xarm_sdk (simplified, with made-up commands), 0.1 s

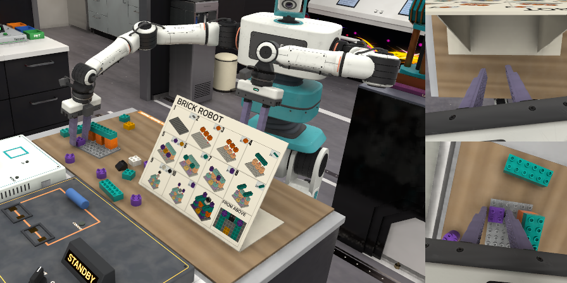R 542 -544 36, -2 -21 -98, -99 11 0, 41. L 451 70 187, 21 -2 -98, -9 -100 0, 41. Base. Camera 1528 542 748, -79 -43 -44, -51 86 6
right.set_servo_cartesian([541.9, -543.8, 35.6, -179.8, -11.9, -96.4])
right.set_gripper_position(269)
left.set_servo_cartesian([451.4, 69.8, 187.4, 179.9, -12.0, -5.2])
left.set_gripper_position(269)
base.move(0.0, 0.0, 0.0)

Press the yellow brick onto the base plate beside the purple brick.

right.set_servo_cartesian([541.9, -543.8, 46.6, -179.8, -11.9, -96.4])
left.set_servo_cartesian([451.3, 69.9, 187.3, 179.9, -12.0, -5.2])
